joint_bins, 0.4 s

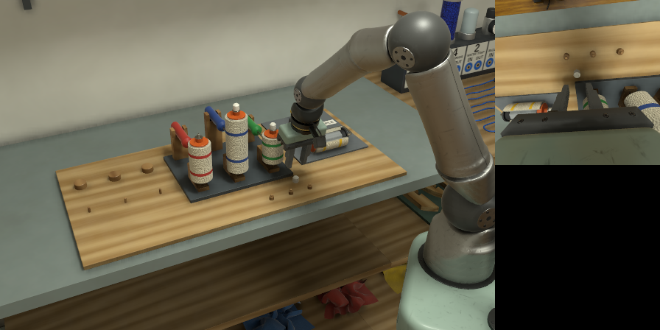R joints -36 22 -63 123 25 35 3, 455 -161 76, 17 -18 -97, 71 71 0, 32. Torso joints 466. Base. Camera 144 996 825, 30 -79 -54, -94 -35 -1

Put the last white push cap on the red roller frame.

133 130 133 130 132 124 124 74 128 128 128 128
